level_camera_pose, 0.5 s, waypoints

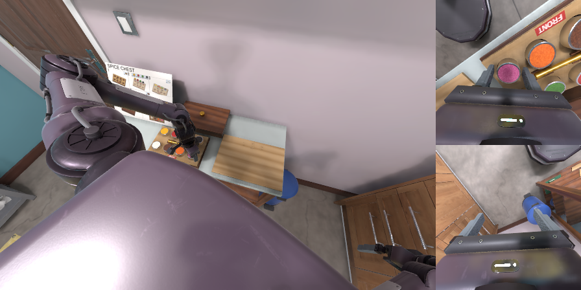R 549 622 -83, 0 100 0, -77 0 64, 110. L -136 682 356, 0 100 0, -60 0 80, 62. Base. Head 40 58. Camera 726, 0 85 52, 100 0 0
R637655229500600500423500564110 L466670339500600500440500580062 B500500500 E500500

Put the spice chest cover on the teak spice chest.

L467657347500600500436500577050
